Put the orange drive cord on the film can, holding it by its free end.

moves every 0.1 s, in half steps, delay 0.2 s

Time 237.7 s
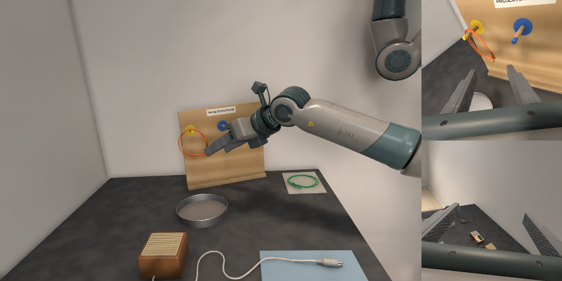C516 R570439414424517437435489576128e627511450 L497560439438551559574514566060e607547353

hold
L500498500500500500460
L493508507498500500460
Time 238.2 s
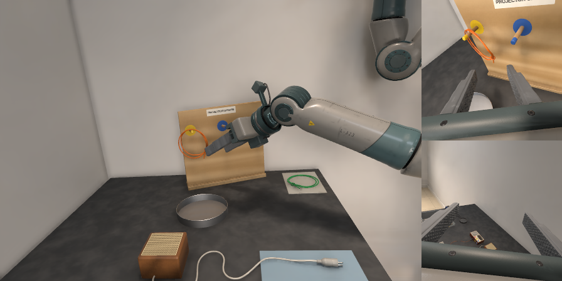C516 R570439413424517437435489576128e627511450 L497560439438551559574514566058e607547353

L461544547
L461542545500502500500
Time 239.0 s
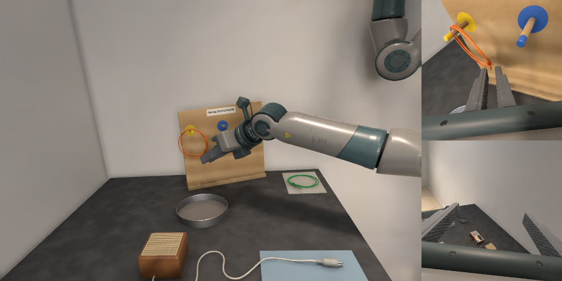C516 R570439413424517438436489576128e626511450 L488571450439552560575515564015e598544359

hold
hold
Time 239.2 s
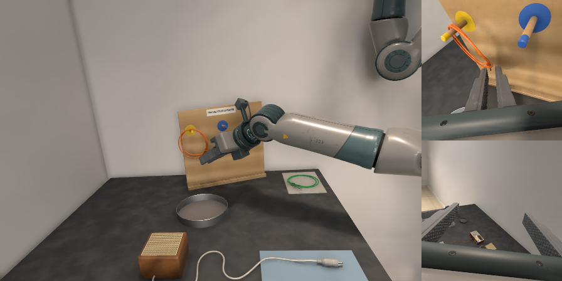C516 R570439413424517438435489576128e626511450 L487571450439551560575515564015e597544360

hold
hold
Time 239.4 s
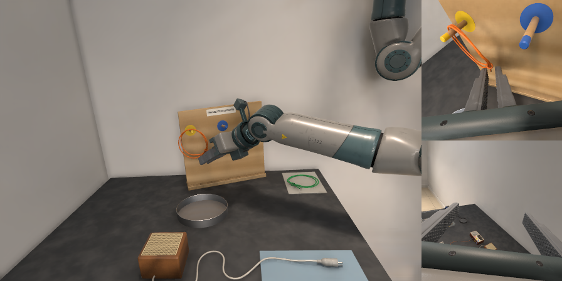C516 R570439413424517438435489576128e626511450 L486572451439551560575515564015e597544360

L502498498500500500485
hold
hold
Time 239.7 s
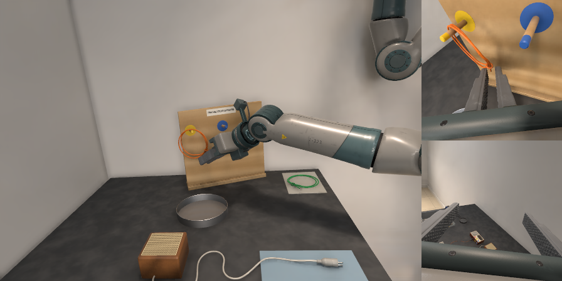C516 R570439413424517437435489576128e626511450 L486572451439552560575515564015e597544360

hold
L502492498
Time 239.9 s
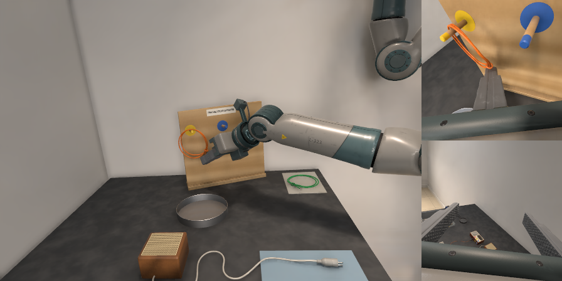C516 R570439413424517437435489576128e626511450 L486572451439552560575515564000e597544360

L503484493
L506476485
L508470472
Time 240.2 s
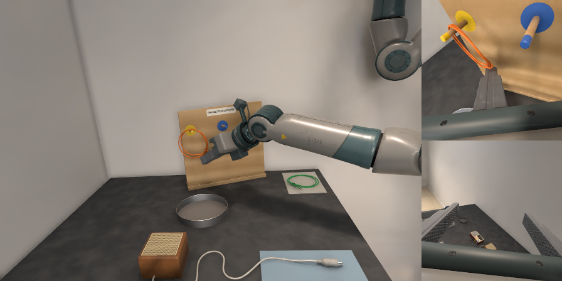C516 R570439413424517437435489576128e626511450 L486571451439552560575515564000e597544360

L510468452
L516470424
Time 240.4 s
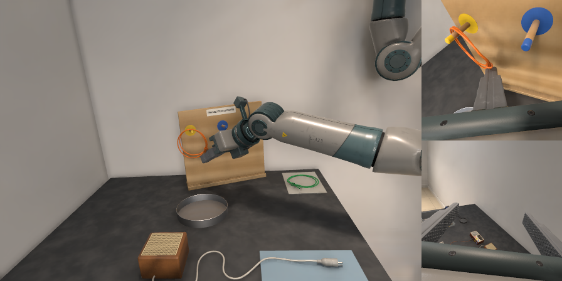C516 R570439413424517437435489576128e626511450 L487569449439552560575515564000e597544360

L518476414
L517484420e530516463
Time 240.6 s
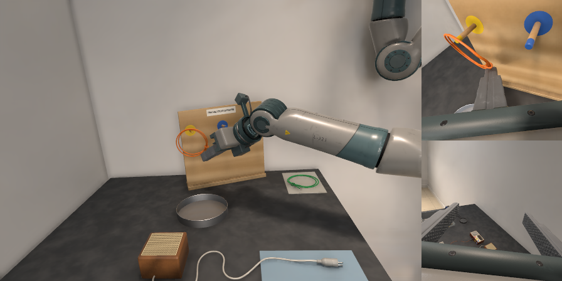C516 R570439414424517437435489576128e626511450 L487567445439552560575515564000e598545358

L513490443e528508483
hold
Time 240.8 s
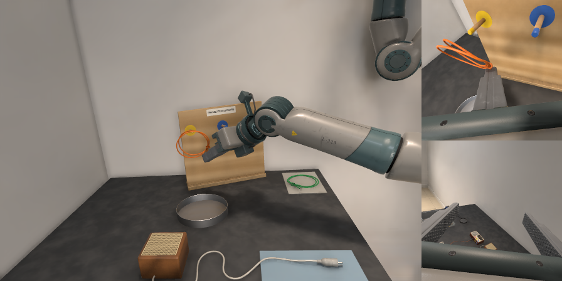C516 R570439413424517437435489576128e626511450 L489565438439552560575515564000e600546353

hold
hold
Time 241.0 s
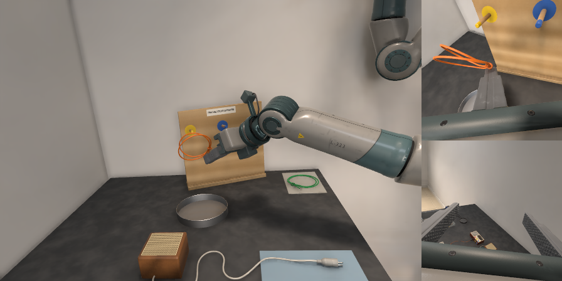C516 R570439413424517437435489576128e626511450 L490565433439552560575515564000e603547351

L502498498
hold
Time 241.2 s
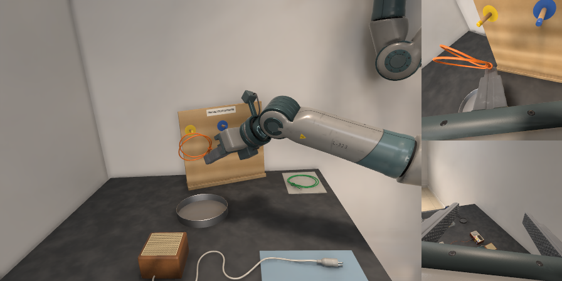C516 R570439414424517437435489576128e626511450 L490565433439552560575515564000e604548351

hold
hold
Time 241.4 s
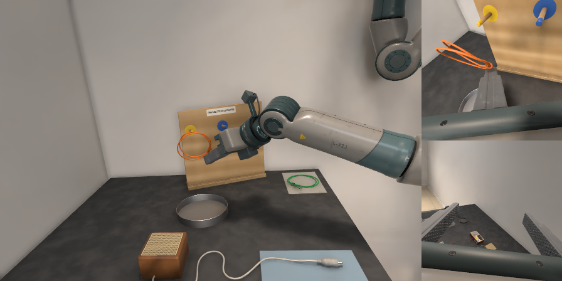C516 R570439414424517437435489576128e626511450 L490565432439552560575515564000e604548351

hold
hold
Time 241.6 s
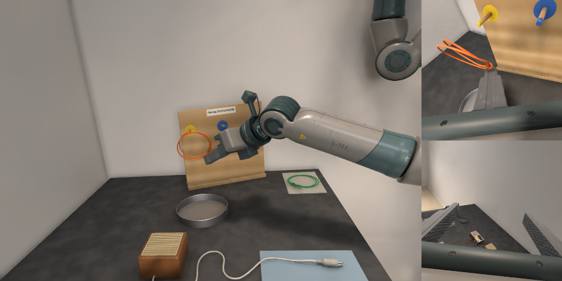C516 R570439413424517437435489576128e626511450 L490565432439552560575515564000e604548351

hold
hold
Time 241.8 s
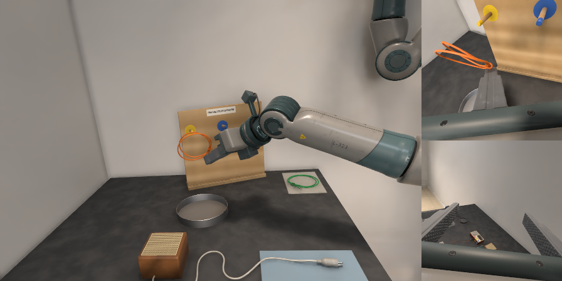C516 R570439413424517437435489576128e626511450 L490565432439552560575515564000e604548351

hold
hold
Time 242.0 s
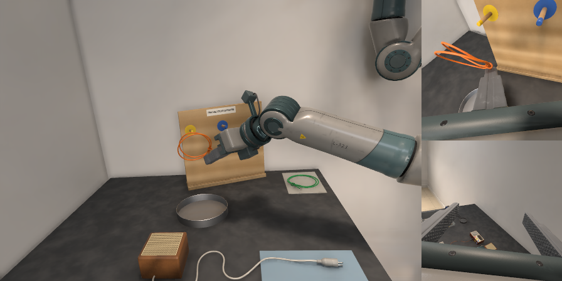C516 R570439413424517437435489576128e626511450 L490565432439552560575515564000e604548351

hold
L502498498
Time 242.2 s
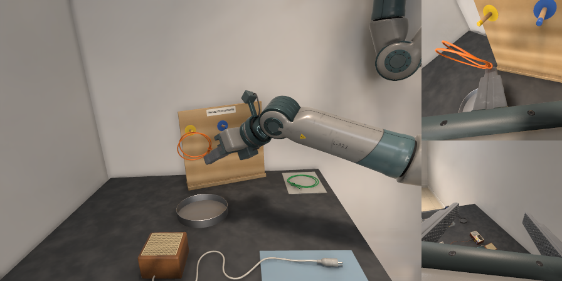C516 R570439413424517437435489576128e626511450 L490565432439552560575515564000e604548351

L503498493492504503500
L504496487483508505500
L503496481473514507500
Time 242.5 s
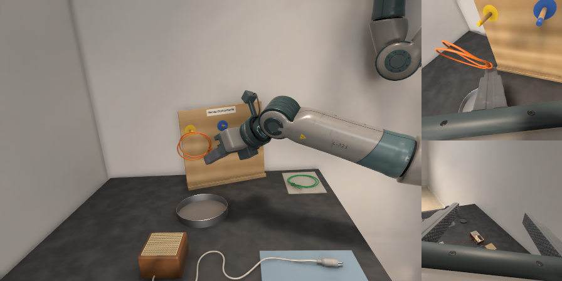C516 R570439413424517437435489576128e626511450 L490565432439552560575515564000e604548351

L502494477465518508500
L502494473461522508500
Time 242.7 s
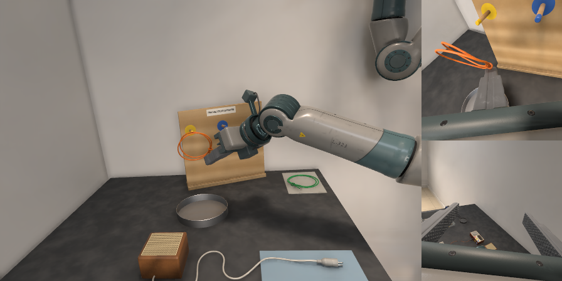C516 R570439413424517437435489576128e626511450 L490565431439554558576520561000e603548350

L499494472459522509500
L497494472459522509500
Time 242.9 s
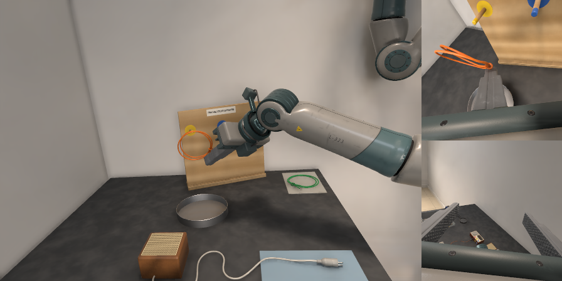C516 R570439413424517437435489576128e626511450 L490564429441559556579528555000e601548349

L495496470459522509500e441494475
L495498470457522509500
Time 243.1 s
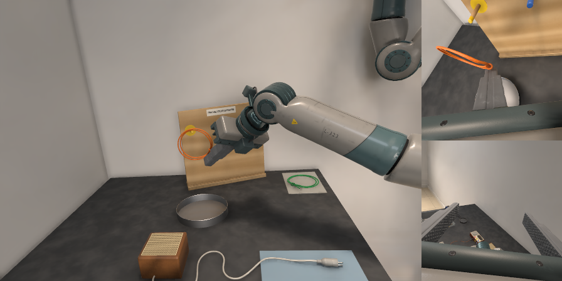C516 R570439413424517437435489576128e626511450 L490564427443563552582536546000e597548347

L493498469457522509500
L491498471457522509500
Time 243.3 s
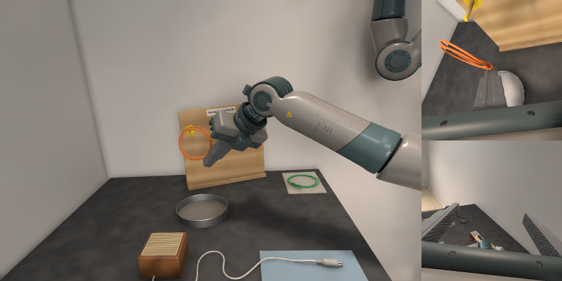C516 R570439413424517437435489576128e626511450 L490564425444568548583543536000e592547345

L489500471459522509500
L489500471459522509500
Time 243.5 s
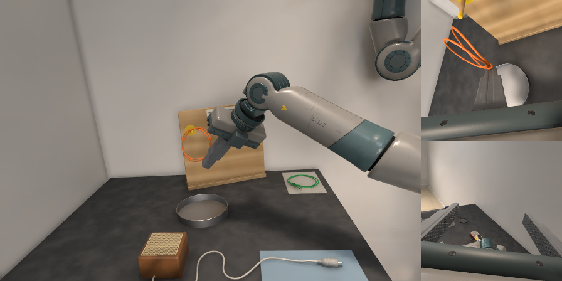C516 R570439413424517437435489576128e626511450 L489564422445572542584549525000e588547343

L487500472459522509500
L487500472459522509500e441482485
